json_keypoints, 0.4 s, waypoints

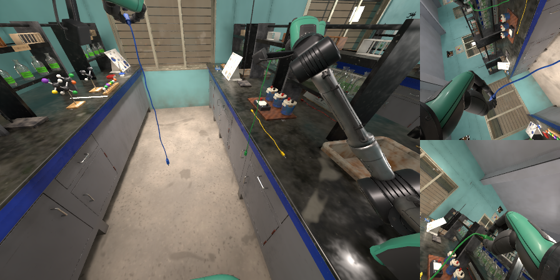R 579 -331 506, 80 -39 -47, 44 -16 88, 1, tips 16 35 124, 17 57 125, 7 45 63, -11 43 56, -22 42 51. L 586 128 572, 88 32 -34, -34 94 0, 1, tips 15 -35 124, 16 -58 125, 7 -45 64, -10 -42 57, -22 -42 52. Base. Head -8 38. Camera 96 -12 558, 77 -11 -63, -14 -99 0
{"right": {"points": [483.2, -284.2, 561.5, 574.0, -329.3, 496.5, 583.1, -332.5, 514.8], "thumb": [16.4, 35.1, 124.3], "index": [17.3, 56.6, 125.4], "middle": [6.6, 45.0, 62.6], "ring": [-10.5, 43.2, 55.7], "little": [-22.2, 41.8, 50.9]}, "left": {"points": [480.1, 89.9, 612.8, 582.5, 138.1, 571.6, 589.7, 118.0, 571.6], "thumb": [15.3, -34.9, 124.0], "index": [15.9, -57.6, 125.4], "middle": [6.8, -45.1, 63.9], "ring": [-10.0, -42.2, 57.3], "little": [-21.8, -41.6, 51.8]}, "base": [0.0, 0.0, 0.000], "head": [-0.139, 0.662]}

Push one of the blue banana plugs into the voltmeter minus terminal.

{"right": {"points": [483.0, -284.4, 561.5, 574.0, -329.5, 496.7, 583.0, -332.7, 514.8], "thumb": [18.9, 50.2, 119.2], "index": [19.0, 41.1, 119.3], "middle": [6.5, 45.1, 63.0], "ring": [-10.3, 42.8, 55.7], "little": [-21.5, 41.0, 51.6]}, "left": {"points": [480.0, 89.7, 612.9, 582.6, 137.3, 571.7, 589.4, 118.5, 571.7], "thumb": [16.1, -42.2, 122.0], "index": [17.0, -50.8, 123.2], "middle": [6.6, -45.1, 63.3], "ring": [-10.0, -42.2, 57.2], "little": [-21.3, -41.3, 51.3]}}
